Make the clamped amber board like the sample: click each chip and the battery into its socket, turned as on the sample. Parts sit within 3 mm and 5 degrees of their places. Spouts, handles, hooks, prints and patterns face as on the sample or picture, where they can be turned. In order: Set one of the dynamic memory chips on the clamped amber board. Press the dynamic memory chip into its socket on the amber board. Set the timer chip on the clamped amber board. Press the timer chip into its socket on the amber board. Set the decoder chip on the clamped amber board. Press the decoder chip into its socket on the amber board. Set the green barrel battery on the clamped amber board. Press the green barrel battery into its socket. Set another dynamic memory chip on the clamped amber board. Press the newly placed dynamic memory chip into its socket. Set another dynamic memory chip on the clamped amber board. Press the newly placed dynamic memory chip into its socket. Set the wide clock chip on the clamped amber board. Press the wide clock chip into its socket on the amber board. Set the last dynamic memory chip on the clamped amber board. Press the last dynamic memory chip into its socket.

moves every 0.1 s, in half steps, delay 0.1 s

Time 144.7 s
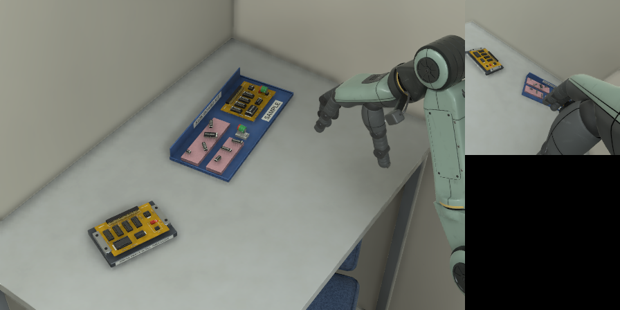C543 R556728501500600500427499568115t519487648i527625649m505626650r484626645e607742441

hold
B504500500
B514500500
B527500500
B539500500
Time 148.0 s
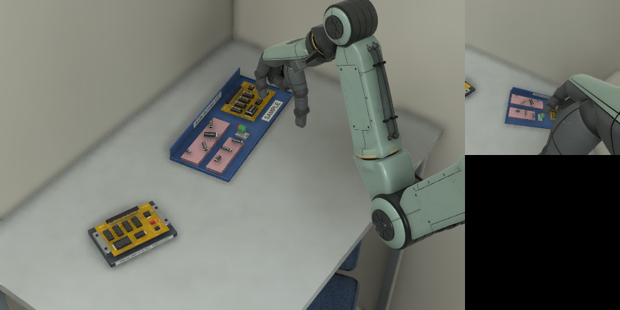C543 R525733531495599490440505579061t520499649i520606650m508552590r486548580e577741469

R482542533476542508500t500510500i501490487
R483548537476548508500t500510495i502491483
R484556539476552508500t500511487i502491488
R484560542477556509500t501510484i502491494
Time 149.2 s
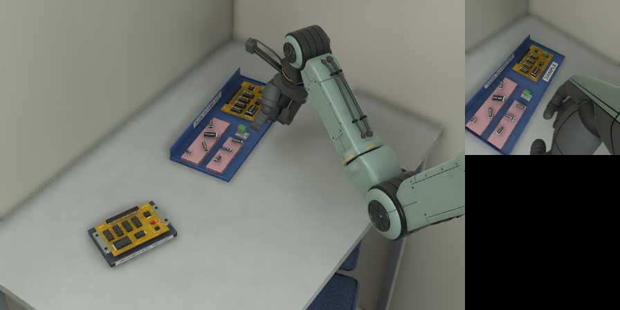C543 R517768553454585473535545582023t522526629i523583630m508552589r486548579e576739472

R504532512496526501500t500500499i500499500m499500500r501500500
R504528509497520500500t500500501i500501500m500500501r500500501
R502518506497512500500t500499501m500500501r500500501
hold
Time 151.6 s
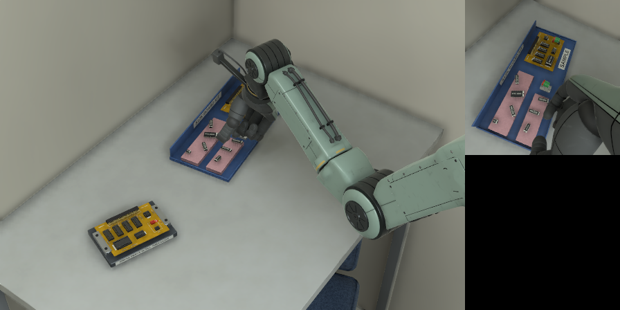C543 R500776551452584474543548576018t522530629i523582630m508552589r487548580e565739472

R500504504507478496500
R500504504509474495500
R497504507513468494500
R496506509516462495500
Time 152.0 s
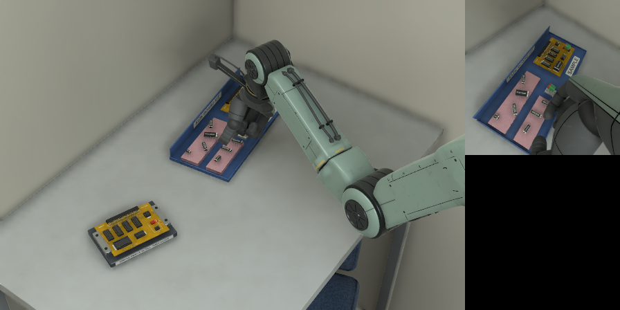C543 R500777552459587471530543585018t522530629i523582630m508552589r487548580e565739473

R496510509518454496500
R496510509523448495500
R497512511525444494500
R496512512525442494500
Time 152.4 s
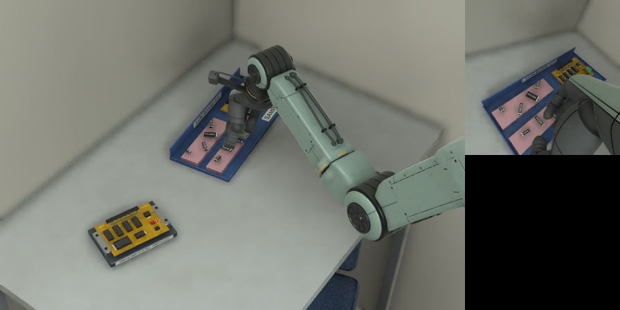C543 R500779554474592472498528596018t522530629i523582630m508552589r487548580e567740472

R495512510526440496500
R495512510524440497500
R495512510520444497500
R496512512517446497500
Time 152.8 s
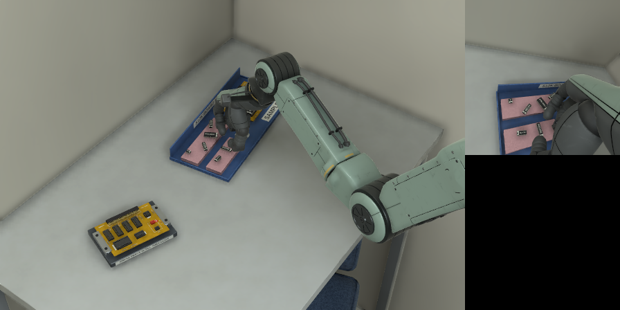C543 R499782557488597481455512589018t522530629i523582630m508552589r487548580e569740471

R496512509513450499500
R497512507510456501500
R497510507508462502500
R497508507507466503500
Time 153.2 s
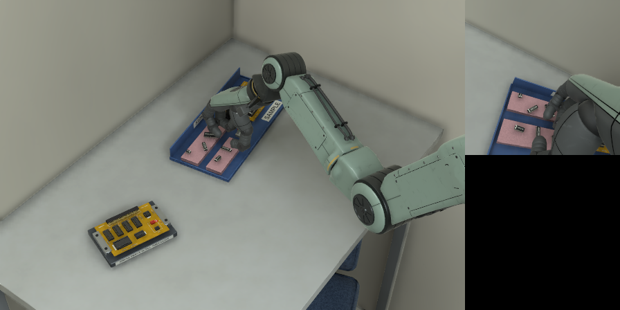C543 R499785559495599487427505568018t522530629i523582630m508552589r487548580e569739475

R499508506504472502500
R500508504504478502500
R498508504504482502500
R498508501501486502500
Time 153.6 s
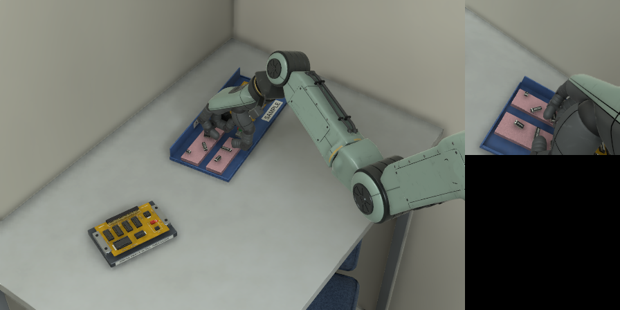C543 R498787561496599490414501552018t522530629i523582630m508552589r487548580e570737479

R500504500501494502500
hold
hold
R499512498500498500500
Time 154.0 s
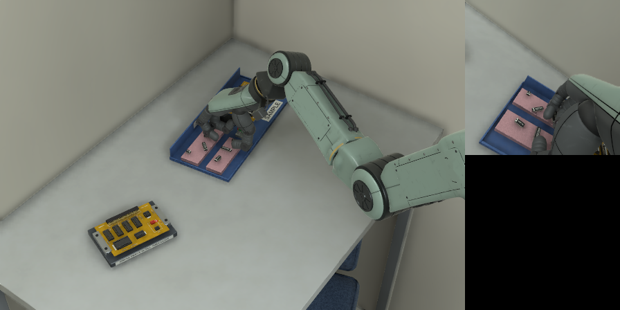C543 R498787561495599491412500548018t522530629i523582630m508552589r487548580e570736480

R499522498
R500520500498498501500
R502512499
R500504500
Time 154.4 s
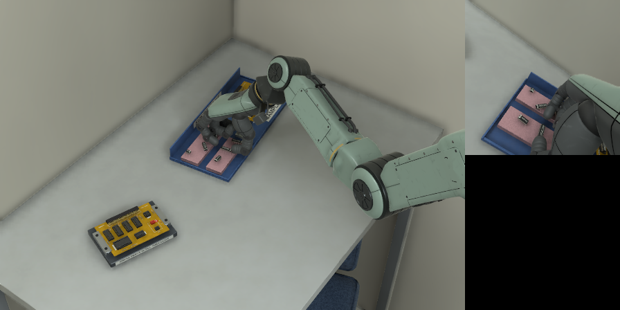C543 R498791560495599490411500546018t522530629i523582630m508552589r487548580e570736480

R500502500
R500500500
hold
Rt500502500i500499501
Rt500505500i501496501
R500502500
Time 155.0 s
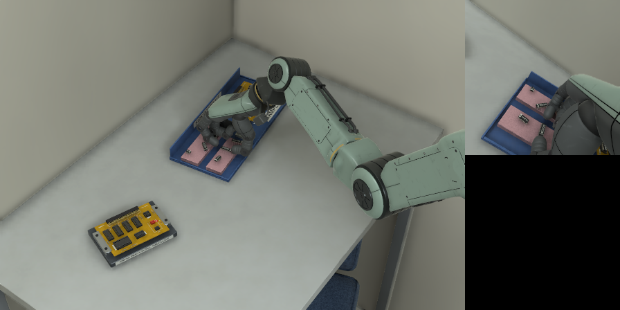C543 R498791560495599490411500546018t522530629i523582630m508552589r487548580e570736480

Ri501495500
Ri500495500
Rt500501500i500495500
Rt500502500i500495500
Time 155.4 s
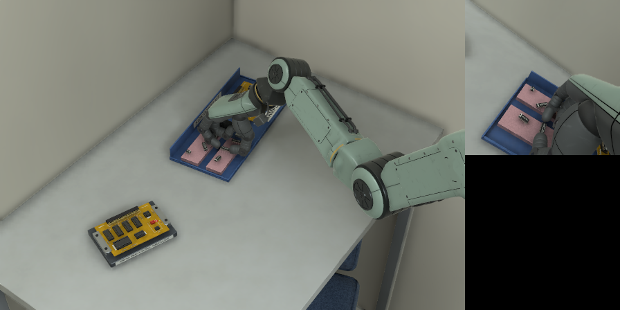C543 R498792560495599490411500546010t523535629i524577631m508552589r487548580e570736480

Rt500503500i501495500
Rt500500499i500498499
Rt500502498i500497497m500500497r500500497
Rm500500496r500500496
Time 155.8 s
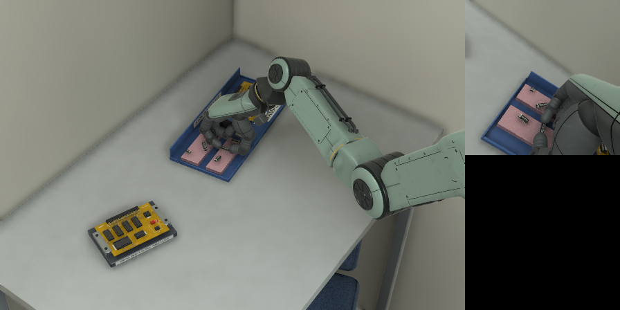C543 R498792561495599490411500546009t522535629i524574632m508552589r487548580e570736480

Rt501504499i501496499
Rt500503499i501495499m500500496r500500497
Rm500500496r500500497
R500492500
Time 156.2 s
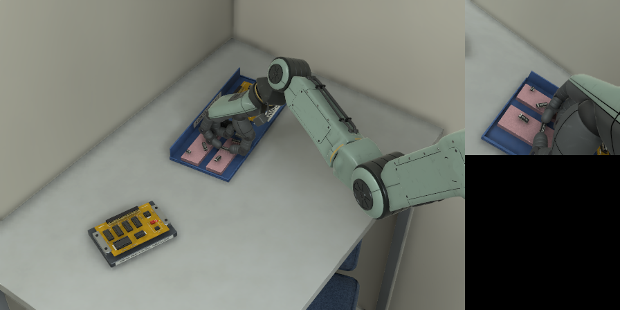C543 R498792560495599490411500546009t523535629i524574631m508552585r487548576e570736480

R499482498m500500497r500501497
R499474494503496501500
R495472489504490502500
R493474481507482503500
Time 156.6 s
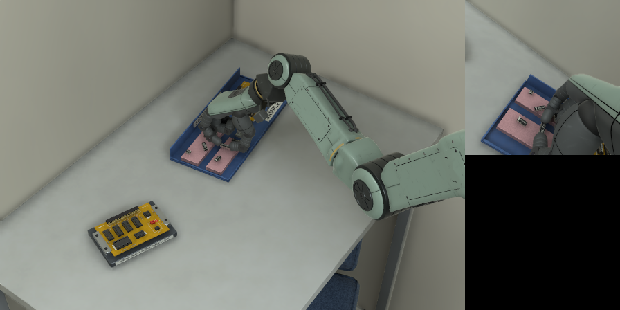C543 R498788560495599491411500545009t522535629i524574631m508552581r487549572e570736480

R489480474509476506500
R486486469511470507500
R482488464514464508500
R479492454514458508500
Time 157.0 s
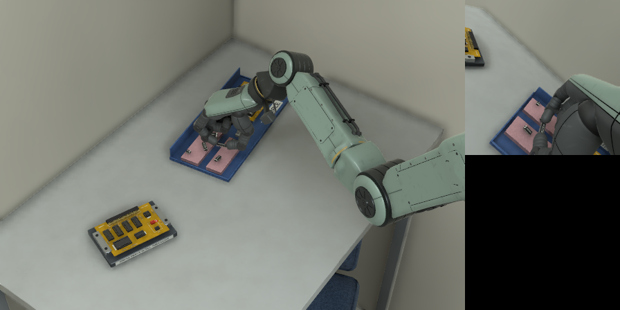C543 R496784555492600497405493529009t522535629i524574631m508552581r487549572e571738477

R476496446513452506500
R473502441510446501500
R472506440508442498500
R474510443503444493500
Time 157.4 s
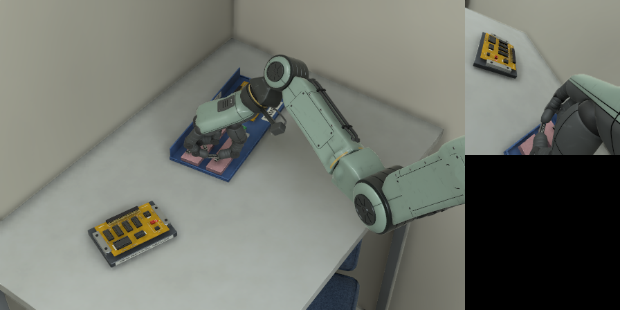C543 R491783544488599504401489492009t522535629i524574631m508552581r487549572e569739475

R475512447498450489500
R478512453493456485500
R481514458491460485500
R484516466492466486500
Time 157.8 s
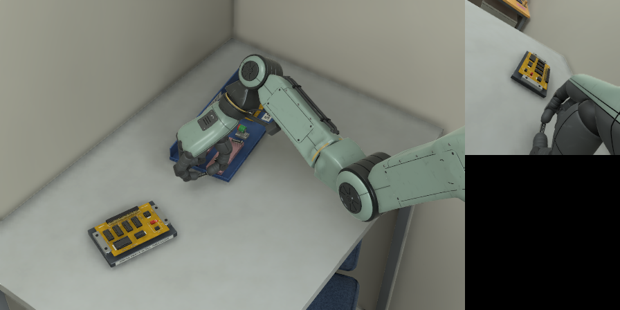C543 R485785532495600501411495455009t522535629i524574631m508552581r487549572e562733479

R487516471493472488500
R489516474492476491500
R491516477492480491500
R493518485496486493500
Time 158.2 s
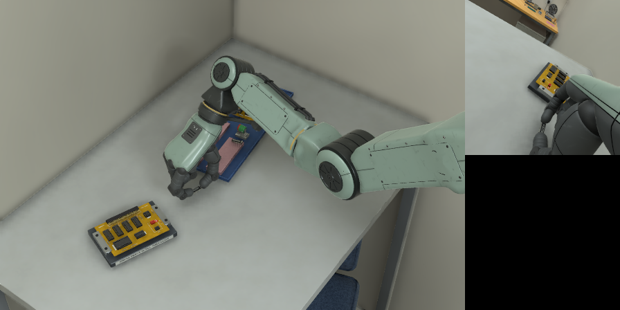C543 R483789525504600495423500436009t522535629i524574631m508552581r487549572e553725484

R495520491498490497500
R497520495
R499514498
R500510500
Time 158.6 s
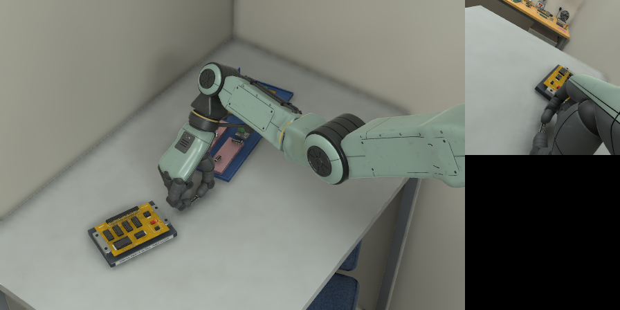C543 R482794522508599493429501430009t522535629i524574631m508552581r487549572e548720487

R500506500
R500504500
hold
R500500500499500498500
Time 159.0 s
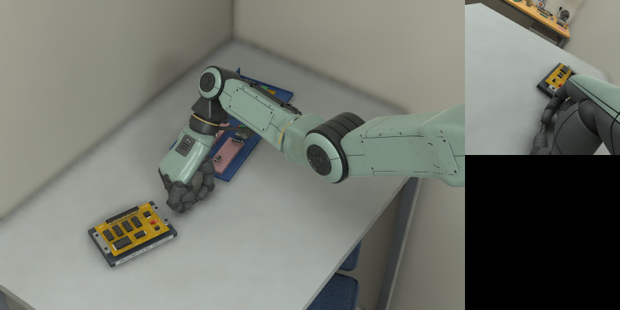C543 R482795522508599493429501430009t522535629i524574631m508552581r487549572e548719487

hold
hold
Ri500497499
Rt500501500i500499500
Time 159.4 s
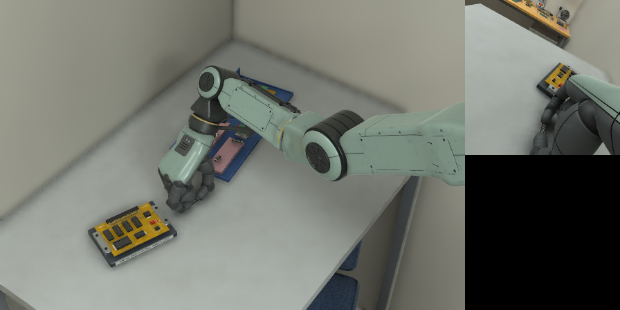C543 R482795522509599492429501430009t522535629i524574631m508552581r487549572e548719487

R500498500t500499500i500501500
hold
Rt500498500i500502500
R502498499t500497500i499505500m500500503r500499503
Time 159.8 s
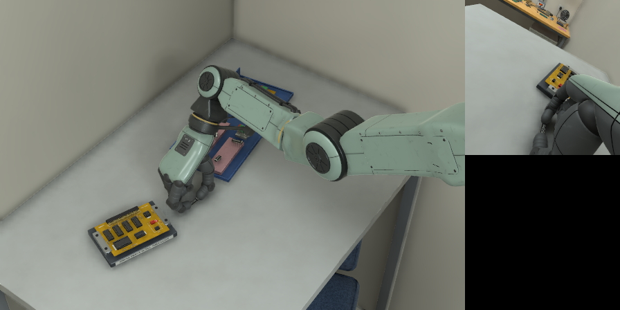C543 R482795522509599492429501430010t522535629i524575631m508552581r487549572e548719487

R502488499t500495500i499507499m500500506r500499505
R500482500t500497500m500500507r500499506
R500486500m500500505r500500505
Rt500501500m500500503
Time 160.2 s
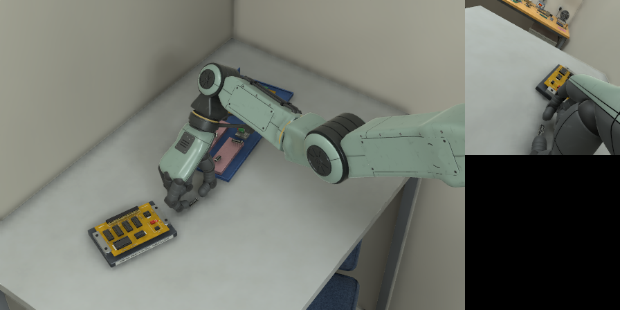C543 R482793522509599492429501430017t522530629i523581631m508552586r487548576e548720487

Rm500500502r500500502
hold
Rt500499500i500501500
R498498501500506500500
R498494501501514502500
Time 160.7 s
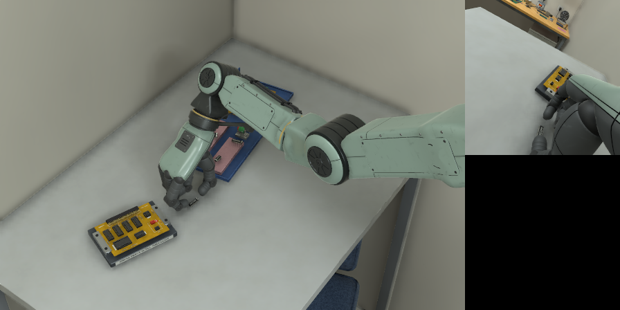C543 R482792522509599492429501430017t522531629i523582631m508552589r487548580e549720486

R500494500501522502500
R502496499501528502500
R503498501501534502500
R501498502501538502500
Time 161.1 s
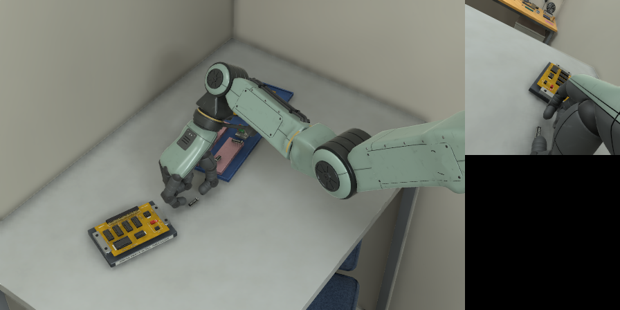C543 R482791522506599492419500442019t522530629i523583631m508552589r487548580e553727482

R501498502500546500500
R501498502503552501500
R503498501503558501500
R502498499503562501500
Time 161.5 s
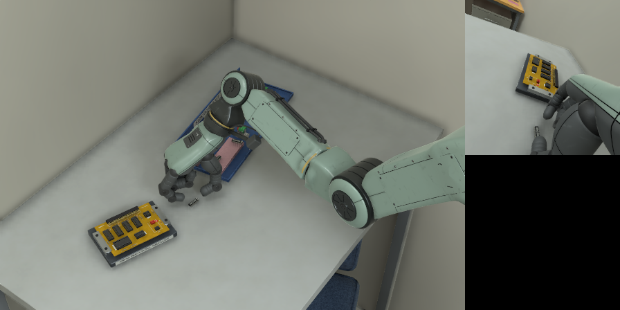C543 R482791523503600491404501473019t522530629i523583631m508552589r487548580e561736473

R500500500503564501500
R501500502503566501500
R502500499503566501500
R502500499504564500500
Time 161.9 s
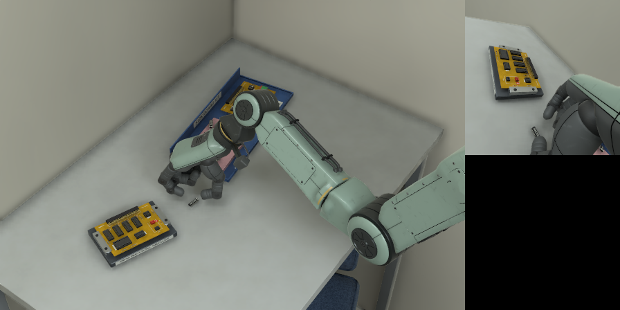C543 R482790523499600492402500522019t522530629i523583631m508552589r487548580e568745461

R502500499503562498500
R500500500502562499500
R500502500502562499500
R500502500502562496500
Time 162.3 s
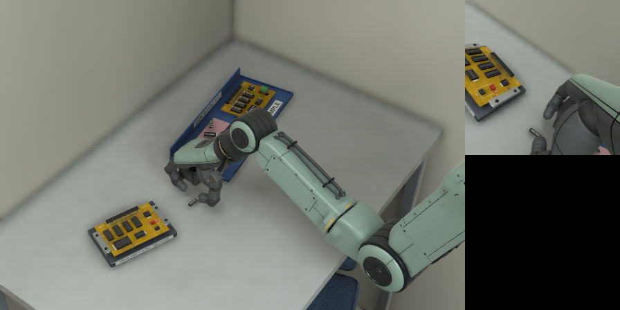C543 R482790523495600495424500565019t522530629i523583631m508552589r487548580e572749451

R499502498502562496500
R499502498502562496500
R501504497501564497500
R499502498500566496500
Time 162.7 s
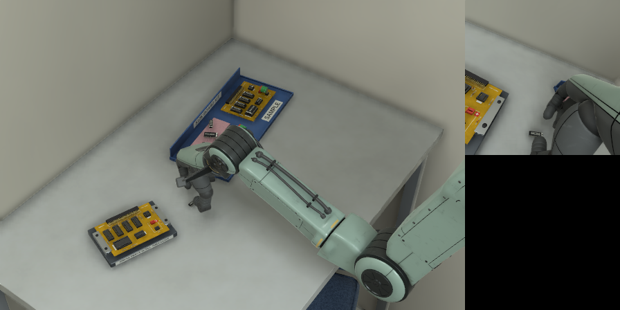C543 R482790523495600498462500592019t522530629i523583631m508552589r487548580e569749448

R499502498500564496500
R499502498500562496500
R499504498500560496500
R499502498500556496500
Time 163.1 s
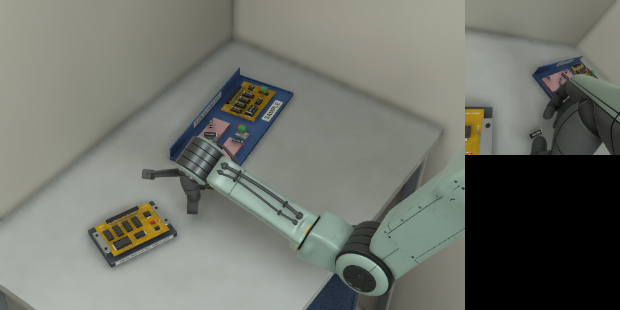C543 R482791523496600500510500600019t522530629i523583631m508552589r487548580e559745449

R499502498498550497500
R499502498498544497500
R500502500498538497500
R500502500499534498500
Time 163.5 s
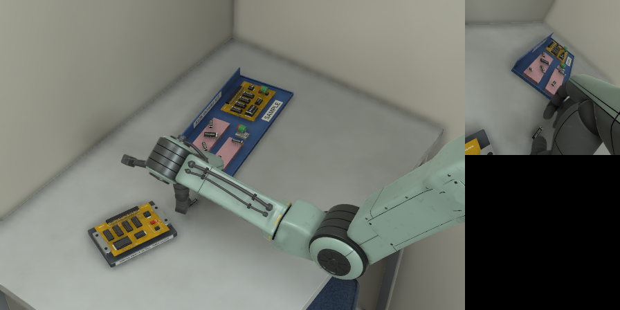C543 R482791523498600501547500588019t522530629i523583631m508552589r487548580e549739453

R499502498499530498500
R499502498499524498500
R500502500499518498500
R500504500499514498500
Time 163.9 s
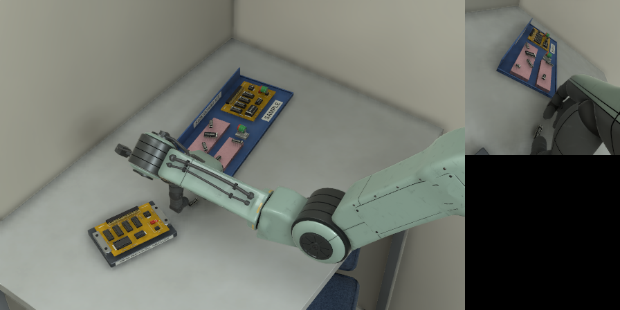C543 R482792523499600501566500575019t522530629i523583631m508552589r487548580e542734456

R498502501500508500500
hold
hold
R503510501498498501500t500501500i500499500
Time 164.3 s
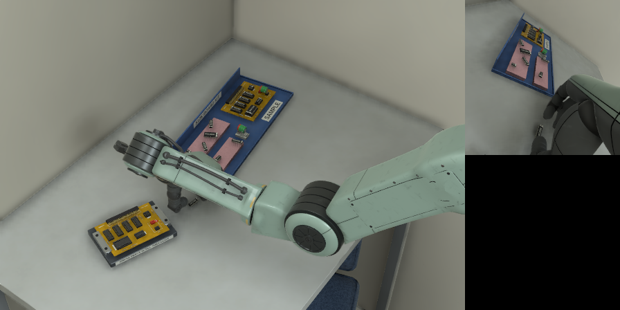C543 R482792523500600500571500570019t522530629i523583631m508552589r487548580e539732457

R503520501498496501500t500505500i500496500
R503516501i500495500
R500506500i501495500
R500502500i501495500
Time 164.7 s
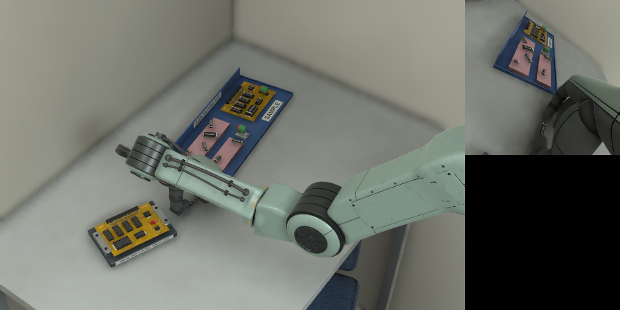C543 R482795523499600500570501572014t522533629i523580631m508552589r487548580e540732457

Rt500501500i501495500
Rt500502499i500495500
Rt500503499i500495500
Rt500500499i500499499
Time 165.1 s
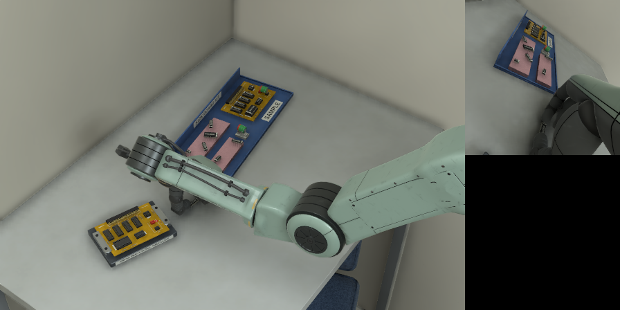C543 R482795523499600500570501572009t522535629i524574631m508552589r487548580e540732457

Rt501502498i501498498m500500497r500500497
Rm500500496r500500496
Rt500504499i500496499
R500498500m500500496r500500496
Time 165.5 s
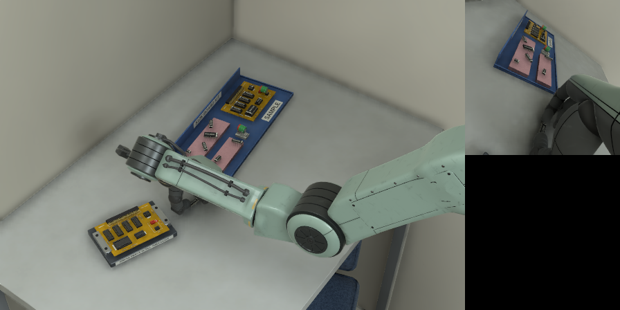C543 R482795523499600500570501572009t523535628i524575631m508552587r487548577e540732457

R500490500m500500496
R500482500t500503499m500500496r500501497
R496472498501496502500
R491464494502490503500
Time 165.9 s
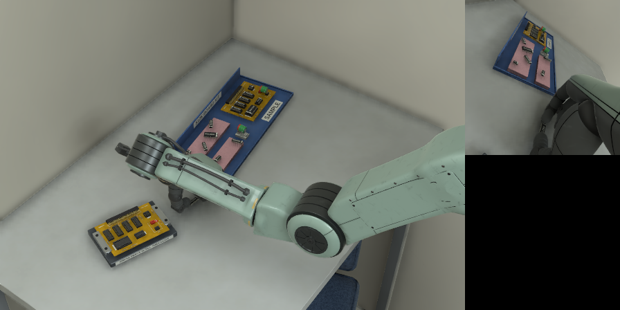C543 R482793523499600500570501572009t522535629i524574631m508552582r487549573e540732457

R483462487506482506500i501496498m500501499r500501499
R474464481507476507500
R466470476510470508500
R460474473512462512500
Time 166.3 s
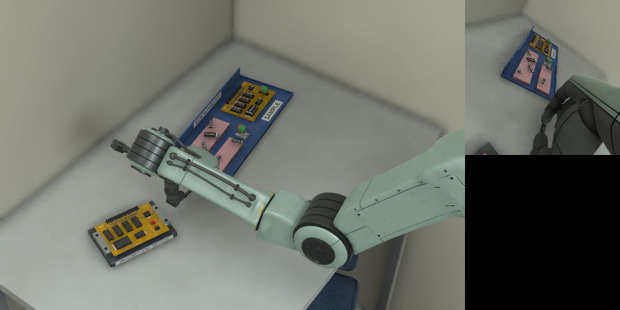C543 R479785520495600503560501580009t522535629i524574631m508553581r487550572e543736453

R451480467513456511500
R445482463513450511500
R439486458511444507500
R435490455510440501500
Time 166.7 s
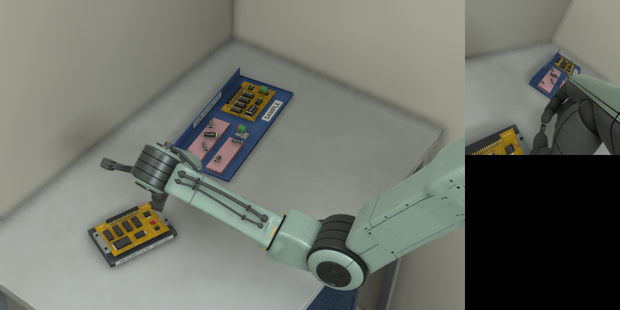C543 R468780514486599509531496595009t522535629i524574631m508553580r487550572e549741446

R435494460507442496500
R439498462502446492500
R447504467500452488500
R452506471497458488500
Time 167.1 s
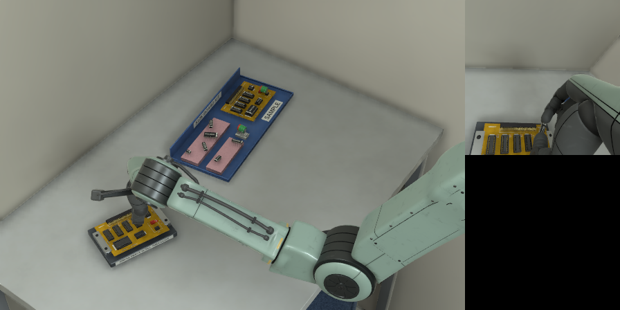C543 R454779504485599507488491599009t522535629i524574631m508553580r487550572e550742443

R458508474495464489500
R466510479495470489500
R472512482495474489500
R476514484495478491500
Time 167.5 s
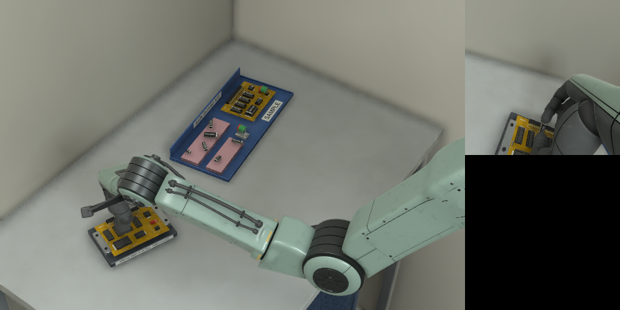C543 R445781498494600502460496592009t522535629i524574631m508553580r487550572e545739444

R482518490496484493500
R489520493498490497500
R495514496
hold
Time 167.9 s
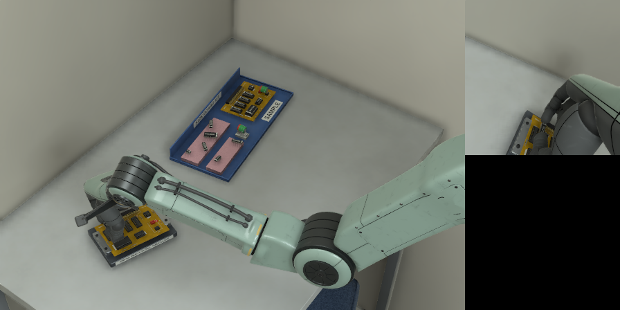C543 R441784496500600499449500586009t522535629i524574631m508553580r487550572e542737445

R500500500500500500500
hold
hold
R501506502
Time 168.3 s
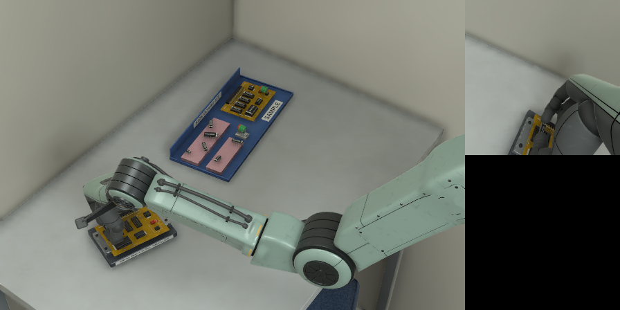C543 R441785495500600499448500586009t522535629i524574631m508553580r487550572e542737445

R501514502500498500500
R501514502
R500510500
R500508500
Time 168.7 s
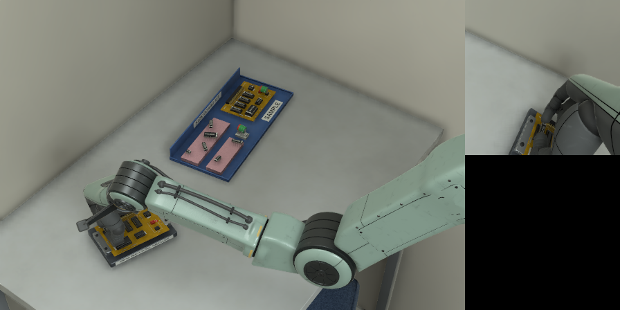C543 R441787496500600499447501585009t522535629i524574631m508553580r487550572e542737445

R500506500
R500506500
hold
R500502500
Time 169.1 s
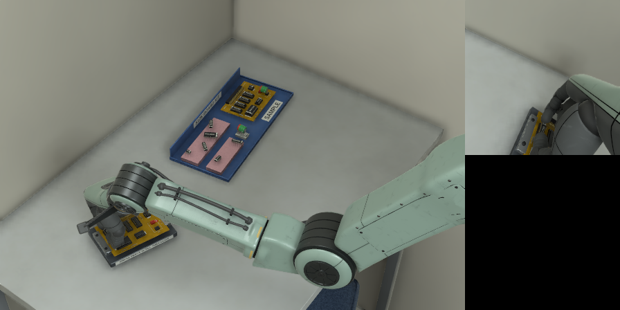C543 R441789496500600499447501585009t522535629i524574631m508553580r487550572e542737445

hold
hold
Rt500501499i500498499
R500500500t500499500i500499500
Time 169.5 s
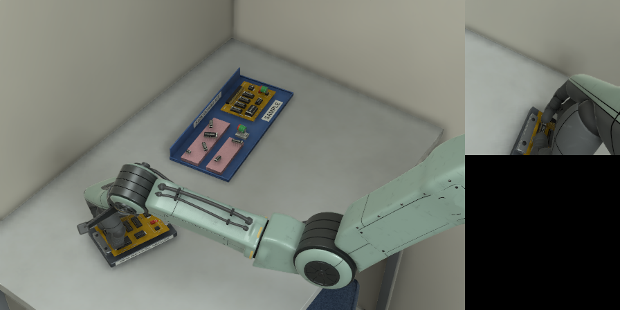C543 R441789496500600499447500585009t522535629i524574631m508553580r487550572e542737445

Ri500501500
Rt500499500
R500498500t500499500i500502500
R500496500t500497500i499504500m500500502r500499502
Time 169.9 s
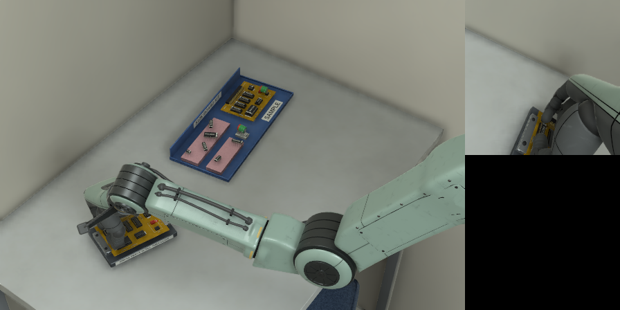C543 R441789496500600499447501585011t522534629i524575631m508553580r487550572e542737445

R500492500i499505500m500499505r500499505
R500488500t500499500m500499506r500499506
Rm500500506r500499505
Rm500500504
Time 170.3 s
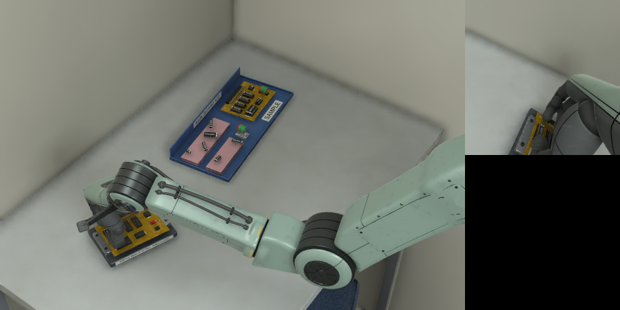C543 R441787496500600499447500585015t522532629i523580631m508552586r487549577e542737445

Rm500500503r500500502
hold
Rt500502499i500497499r500500501
R502500499t500505500i501494500
R503500501501500502500
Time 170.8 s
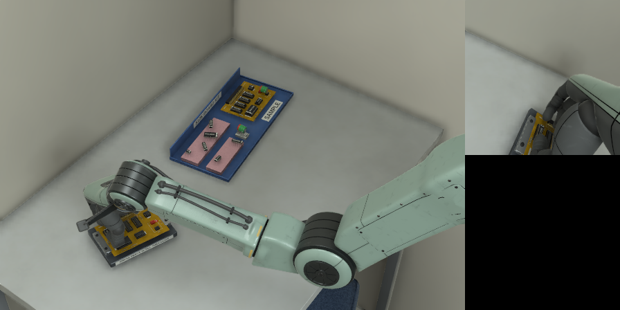C543 R441787496500600499447500585013t522533629i523579631m508552589r487548580e542737445

R503500501503500501500t500504500i500495500
R503502501503500501500i500494500
R503502501503500501500
R503502501503500501500t500502500i501495500
